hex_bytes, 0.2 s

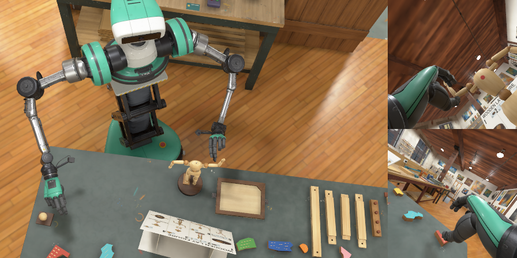R -376 1836 485, 27 77 -58, 18 -63 -75, 62, tips 15 8 125, 23 85 126, 7 85 125, -10 40 66, -22 39 60. L 278 1745 713, 0 0 -100, 25 97 0, 33, tips 15 -23 124, 24 -71 126, 7 -71 126, -10 -40 66, -21 -39 59. Base. Camera 2926, 9 90 44, 99 -11 0

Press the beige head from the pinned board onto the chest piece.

6046F28578F579C8045B38008008008008008008008008008008008008008008008068017DD800800800A8A800800800800800800800800800800800800800800800800800800
